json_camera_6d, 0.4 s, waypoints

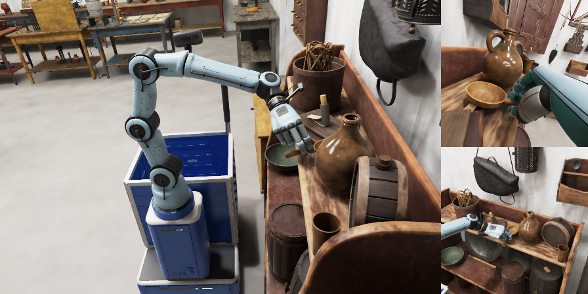R 272 6 988, 47 88 12, -12 20 -97, 10, tips 17 41 148, 27 69 149, 6 69 149, -12 51 67, -26 50 60. Camera 604, -9 -84 -54
{"arm": {"position": [0.272, 0.006, 0.988], "rotation": [0.876, -0.438, -0.203, -0.124, 0.203, -0.971], "gripper": 0.010, "thumb": [0.017, 0.041, 0.148], "index": [0.027, 0.069, 0.149], "middle": [0.006, 0.069, 0.149], "ring": [-0.012, 0.051, 0.067], "little": [-0.026, 0.050, 0.060]}}

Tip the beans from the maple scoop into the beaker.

{"arm": {"position": [0.282, 0.020, 0.993], "rotation": [0.873, -0.444, -0.203, -0.122, 0.206, -0.971], "gripper": 0.000, "thumb": [0.019, 0.064, 0.139], "index": [0.026, 0.058, 0.144], "middle": [0.007, 0.058, 0.144], "ring": [-0.012, 0.051, 0.067], "little": [-0.025, 0.049, 0.061]}}
